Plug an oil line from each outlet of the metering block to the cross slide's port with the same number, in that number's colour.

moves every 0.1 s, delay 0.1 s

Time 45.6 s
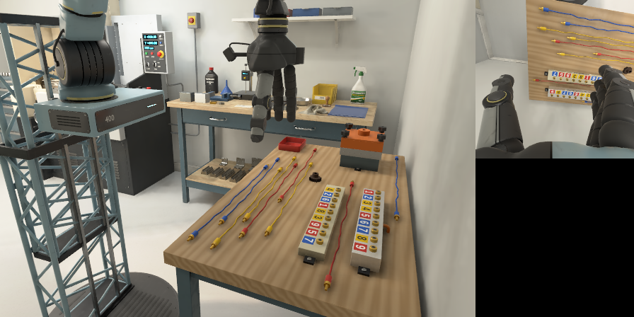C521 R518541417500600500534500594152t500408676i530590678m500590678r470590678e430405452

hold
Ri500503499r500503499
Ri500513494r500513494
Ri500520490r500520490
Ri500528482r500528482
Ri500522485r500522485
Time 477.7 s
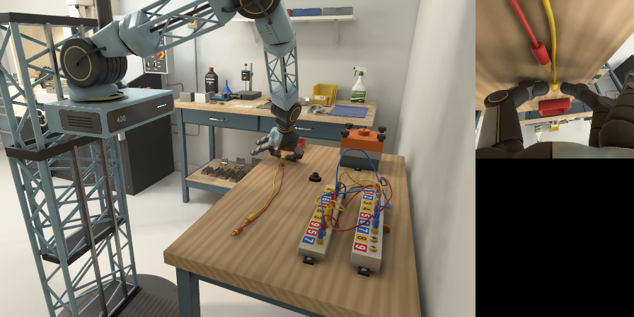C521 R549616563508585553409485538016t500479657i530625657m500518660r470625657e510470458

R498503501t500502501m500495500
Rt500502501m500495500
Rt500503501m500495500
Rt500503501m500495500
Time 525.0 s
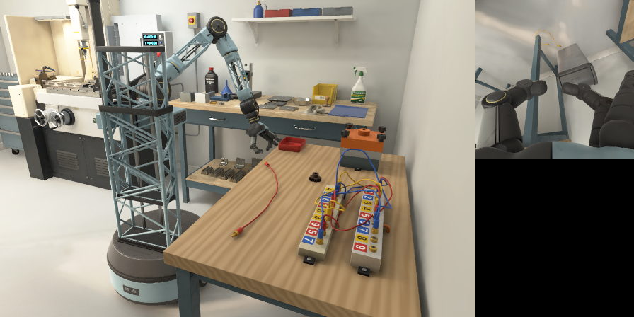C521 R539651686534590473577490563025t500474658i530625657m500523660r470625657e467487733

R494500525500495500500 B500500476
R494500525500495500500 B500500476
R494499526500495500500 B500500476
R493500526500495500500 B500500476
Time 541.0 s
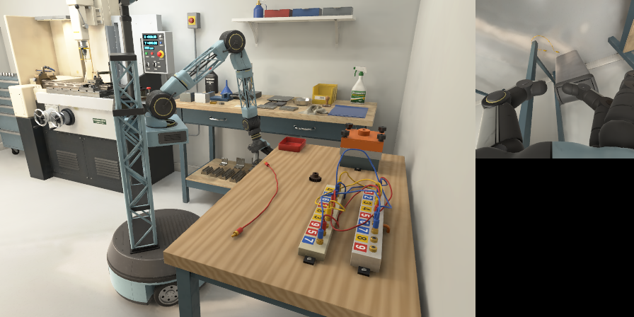C521 R543678689535590474576489564025t500474658i530625657m500523660r470625657e491503698

R500521500e500521500
R500519500e499520500
R500520500e499520500
R500521500e500521500
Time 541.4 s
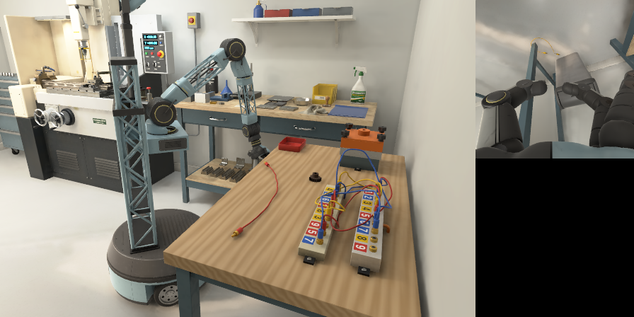C521 R543688689535590474576489564025t500474658i530625657m500523660r470625657e492512698

R500521500e500521500
R500521500e500521499
R500521500e500521499
R500522500e500522500
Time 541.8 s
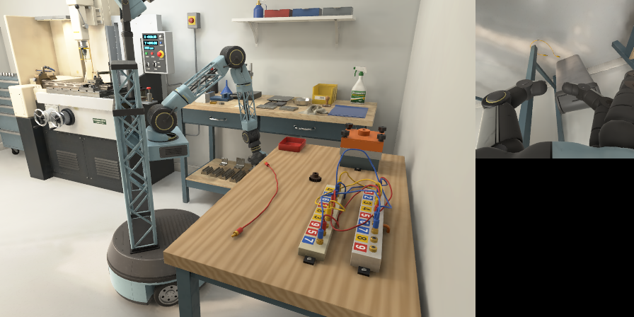C521 R543697689535590474576489564025t500474658i530625657m500523660r470625657e492522698

R500521500e499521500
R500521500e500521500
R500520500e500520500
R500520500e500520500
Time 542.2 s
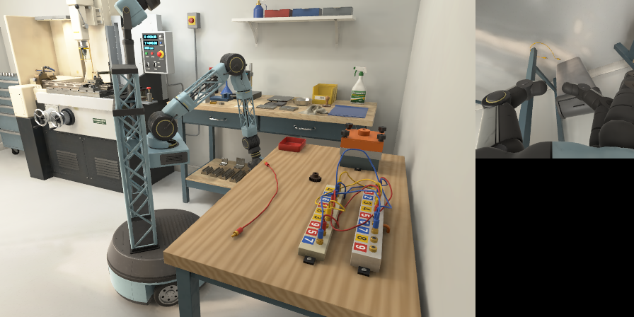C521 R543707689535590474576489564025t500474658i530625657m500523660r470625657e492531698

R500520500e499520500
R500521500e500521500
R499521500e500521500
R500520500e500520500
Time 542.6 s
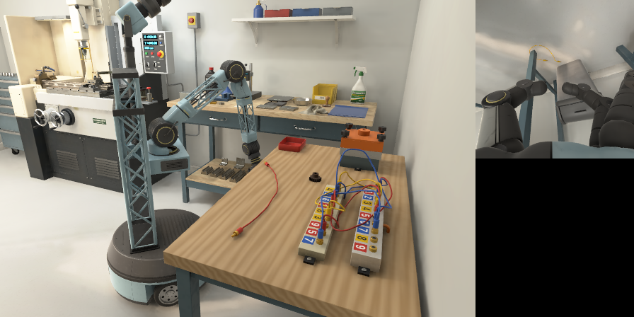C521 R543717689535590474576489564025t500474658i530625657m500523660r470625657e492542698

R500519500e500520500
R500519500e500519500
R500520500e500520500
R500521500e500521500
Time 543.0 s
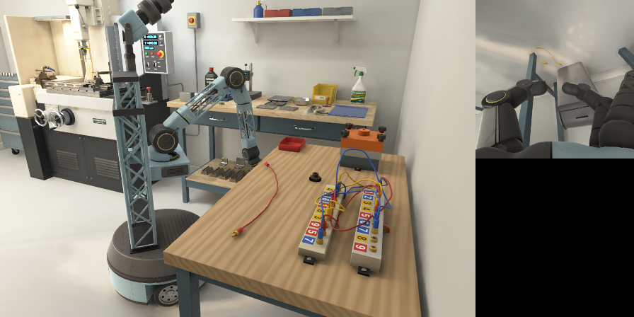C521 R543724689535590474576489564025t500474658i530625657m500523660r470625657e492549698

R500520500e500521500
R500519500e499519499
R500521500e500521500
R500521499e500521500
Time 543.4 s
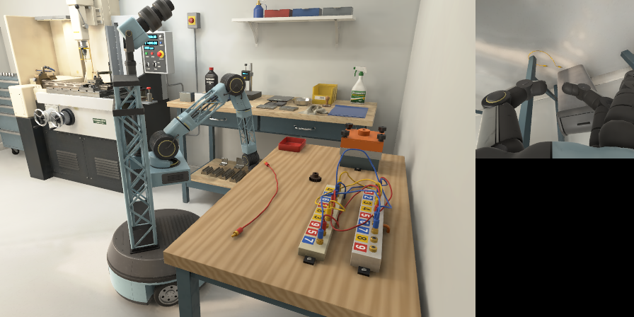C521 R543734689535590474576489564025t500474658i530625657m500523660r470625657e492560698

R500520500e500520500
R500520500e500520500
R500521500e501521500
R500520500e500520500
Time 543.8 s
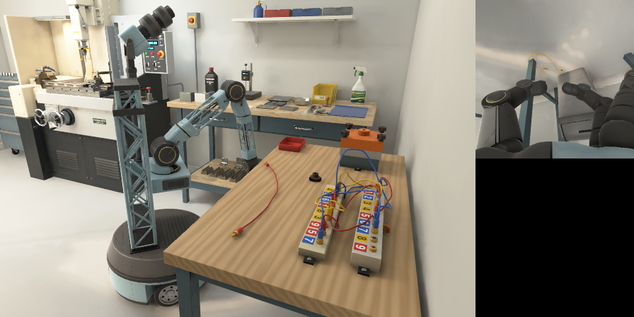C521 R543743689535590474576489564025t500474658i530625657m500523660r470625657e492569698

R500520500e500520500
R500520500e500520500
R500519500e499519500
R500519500e499519500
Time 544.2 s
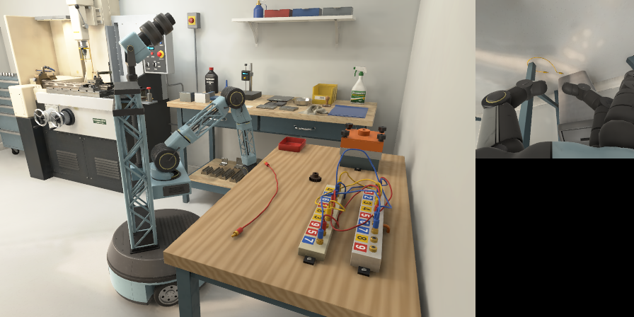C521 R543751689535590474576489564025t500474658i530625657m500523660r470625657e492576698

R500520500e500520500
R500520500e500520499
R500517500e498518499
R500514500e496515499
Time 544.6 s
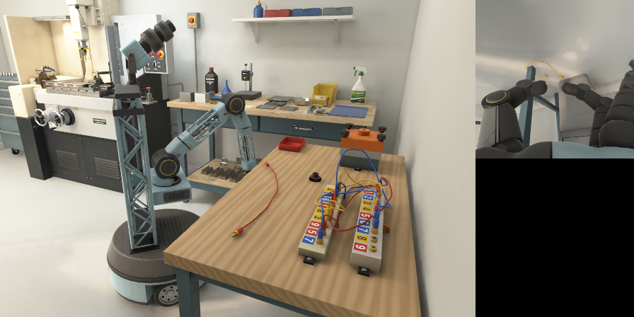C521 R543760689535590474576489564025t500474658i530625657m500523660r470625657e491586698

R500510500e497511500
R499508500e500508500
Re501504500
hold
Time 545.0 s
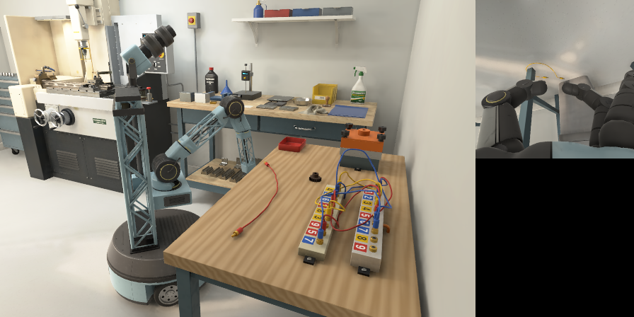C521 R543764689535590474576489564025t500474658i530625657m500523660r470625657e491589697

hold
hold
R506505496
R512509491
R518513487501499501500
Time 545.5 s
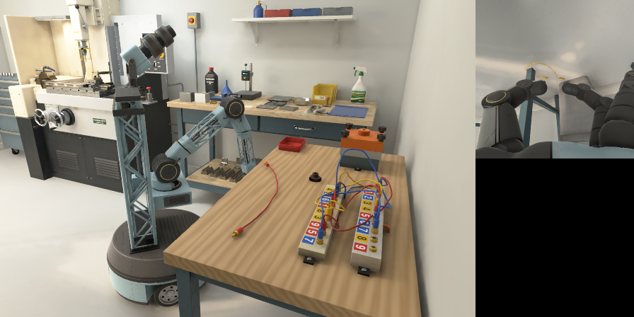C521 R545765688535590474576490564025t500474658i530625657m500523660r470625657e492591697

R522515485502499501500
R525520480502499501500
R529522478502499501500
R532525475503499501500
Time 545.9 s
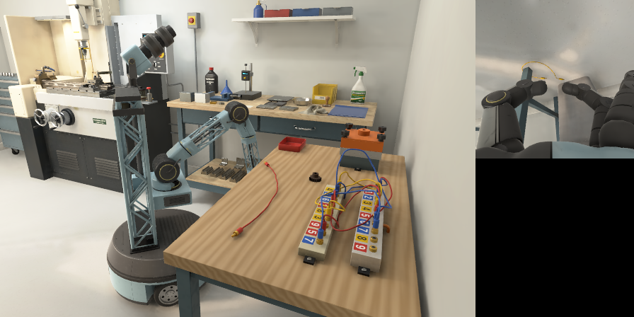C521 R555772681533591476575490565025t500474658i530625657m500523660r470625657e500599691

R533528473504499501500
R533529471504498502500
R532529472504498502500
R531530472504498502500e519533484
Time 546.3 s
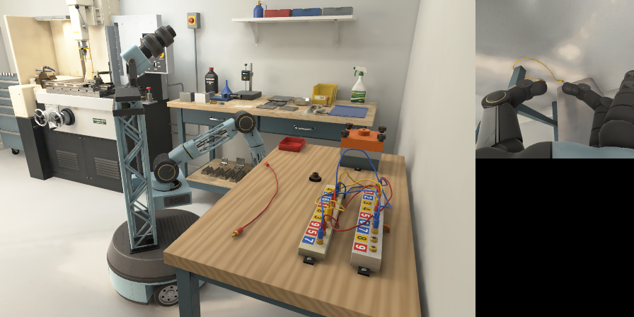C521 R569785669531593481574489566025t500474658i530625657m500523660r470625657e510613684

R530531470504498501500e518537490
R530532471504498501500e516540498
R531535469504499502500e516546500
R532539467503499502500e517552496
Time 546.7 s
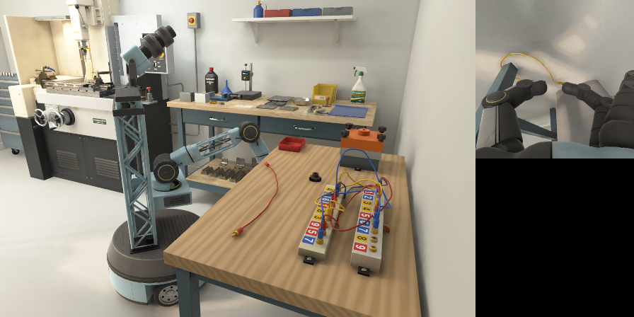C521 R579795659529595486573488567025t500474658i530625657m500523660r470625657e515624684

R528536471503498501500e515547486
R524531475e512540483
R520530477502499500500e509536483
R517524482e507531485
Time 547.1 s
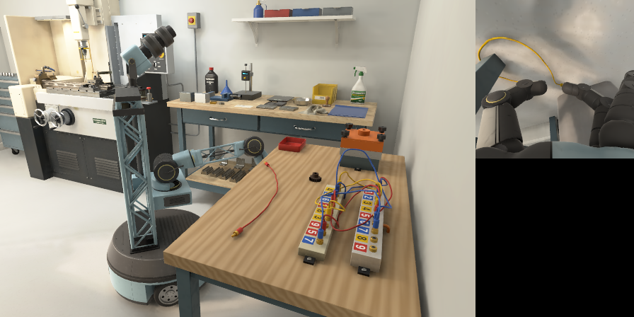C521 R590811646526596491572487568025t500474658i530625657m500523660r470625657e521646684

R514522485e505527487
R511517490e503519489
R507512492
R503506496
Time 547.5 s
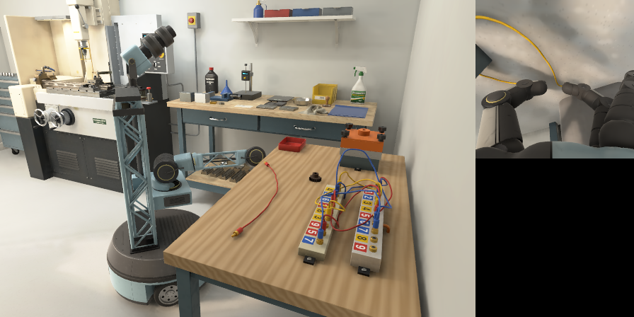C521 R597822639526596492572486568025t500474658i530625657m500523660r470625657e523660679

R501502499
hold
hold
hold
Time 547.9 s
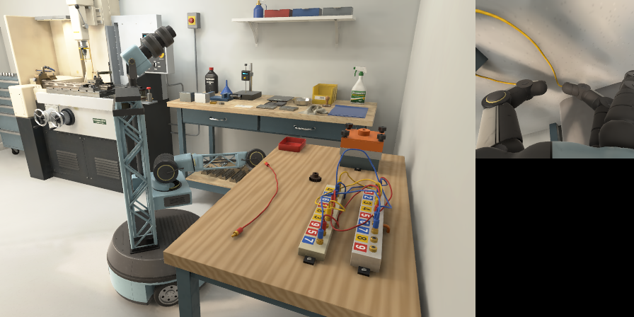C521 R598823639526596492572486568025t500474658i530625657m500523660r470625657e523660678

R500507501
R501514501
R500519501500499500500
R500519501
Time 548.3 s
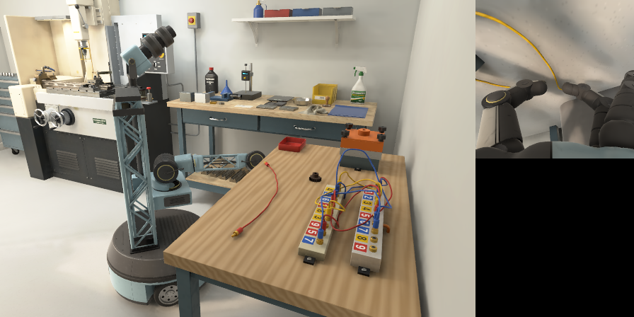C521 R598827639526596492572486568025t500474658i530625657m500523660r470625657e523663678

R500519501500499500500
R501518500
R500514500
R500511500
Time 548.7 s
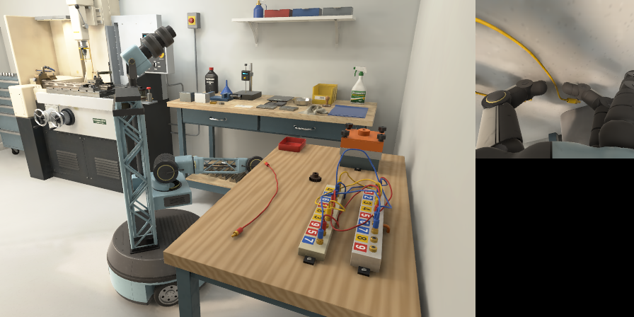C521 R598835639526596492571487569025t500474658i530625657m500523660r470625657e523673677

R500508500
R500507500
hold
Rt500498503
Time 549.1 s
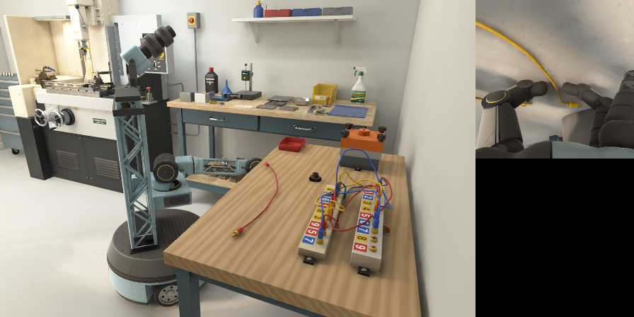C521 R598837639526596492571487569024t500476655i530625657m500523660r470625657e523675678

hold
Rt500497504
Rt500499504m500498500
Rt500502503m500495500
Rt500503502m500495500
Rm500495500
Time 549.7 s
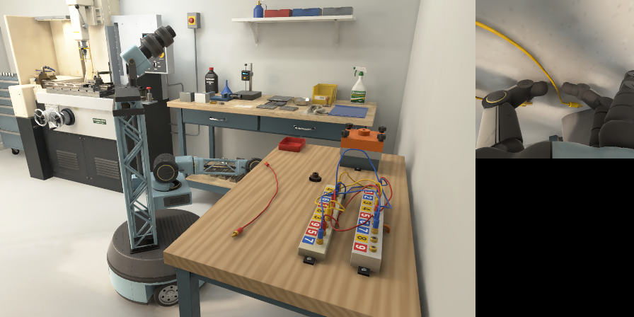C521 R597837639525596492571487569020t500477656i530625657m500520660r470625657e523675678

R502504502t500502502m500495500
Rm500495500
Rt500502502m500495500
Rt500503502m500495500
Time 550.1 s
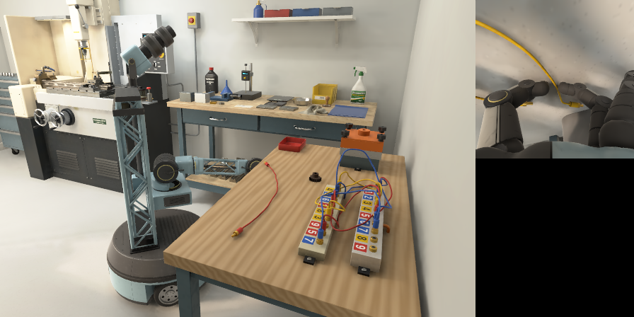C521 R597837639525596492571487569014t500478656i530625657m500515660r470625657e523675678

Rm500495500
Rt500503502m500495500
Rt500503502m500495500
Rt500504502m500495500
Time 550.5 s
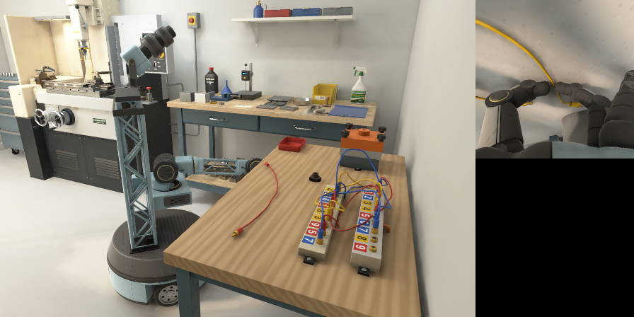C521 R597837638526596492571487569006t500481656i530625657m500510660r470625657e523675678

Rt500504501m500494499
Rt500504501
Rt500504501
Rt500504501
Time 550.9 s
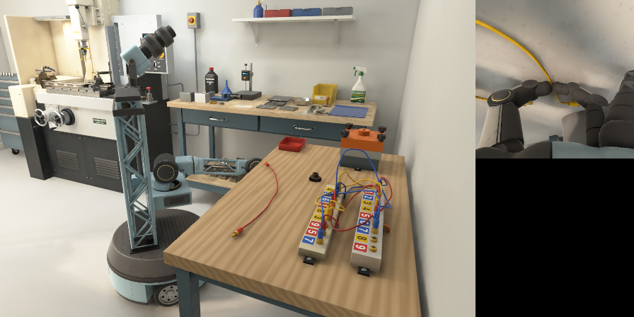C521 R598837638526596492571487569000t500484657i530625657m500505661r470625657e523675678

R501505503t500504501
R501506503t500501500m500495497
Rt500506498i500497503m500488493r500496503
Rt500510495i500493506m500482488r500492506
R500506502t500511495i500492507m500481487r500492507
R500506502i500492506r500492506
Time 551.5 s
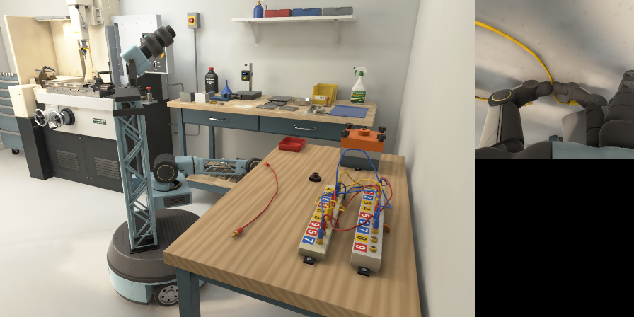C521 R598837639526596492571487569000t500485656i530622659m500505660r470621660e523675678

Ri500492506r500492506
Ri500492506r500492506
Ri500492505r500492505
Ri500493505r500492505
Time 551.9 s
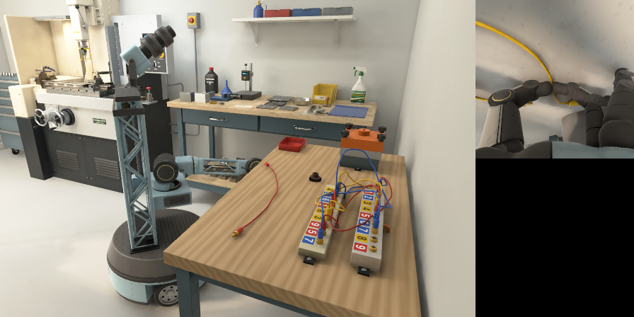C521 R598837639526596492571487569000t500485656i530612667m500504660r470612667e523675678

Ri500496502
Ri500495503m500481487r500494503
Ri500499500r500495503
Rr500495502
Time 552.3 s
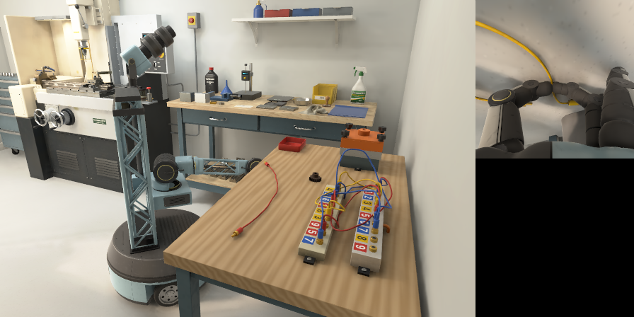C521 R598837639526596492571486569000t500485656i530607671m500504660r470603672e523675677

Rr500496502
hold
Ri500502499r500496501
Rr500497501
